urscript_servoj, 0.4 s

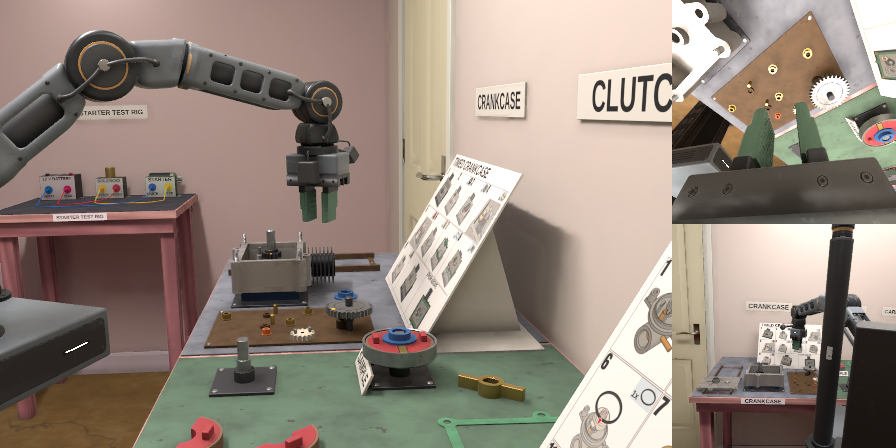R joints -46 43 62 0 75 -42, 458 414 180, 0 0 -100, 100 -4 0, 26. Torso joints 507. Base. Camera 886 -582 354, -36 91 -17, 93 37 -2
servoj([-0.8054, 0.7487, 1.0872, 0.0015, 1.3027, -0.7273])
rq_move(185)
set_torso([0.507])
set_base([0.000, 0.000, 0.0000])

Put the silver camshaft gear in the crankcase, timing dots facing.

servoj([-0.6680, 0.8239, 1.0505, 0.0013, 1.2647, -0.9476])
